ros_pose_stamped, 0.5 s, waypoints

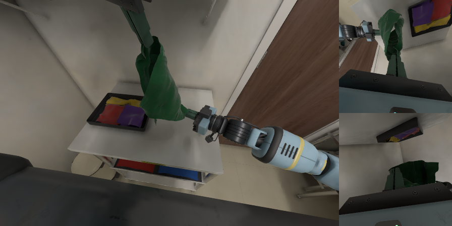R 500 0 157, 44 88 -14, -89 45 1, 2. L 436 100 440, 42 -15 -90, 53 84 11, 2. Base. Head 8 50. Camera 177 11 518, 64 9 -76, 15 -99 0
right_pose: {position: {x: 0.4995, y: 0.0000, z: 0.1567}, orientation: {x: -0.393, y: 0.644, z: 0.347, w: 0.557}}
right_gripper: {position: 0.0018}
left_pose: {position: {x: 0.4355, y: 0.0998, z: 0.4395}, orientation: {x: 0.280, y: 0.932, z: -0.009, w: 0.228}}
left_gripper: {position: 0.0017}
base: {forward: 0.0000, left: 0.0000, turn_left: 0.000}
head: {pan: 0.146, tilt: 0.866}

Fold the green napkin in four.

right_pose: {position: {x: 0.4854, y: -0.0347, z: 0.2008}, orientation: {x: -0.412, y: 0.731, z: 0.275, w: 0.470}}
right_gripper: {position: 0.0004}
left_pose: {position: {x: 0.4403, y: 0.1401, z: 0.4112}, orientation: {x: 0.309, y: 0.905, z: -0.080, w: 0.282}}
left_gripper: {position: 0.0010}
base: {forward: 0.0000, left: -0.0001, turn_left: 0.000}
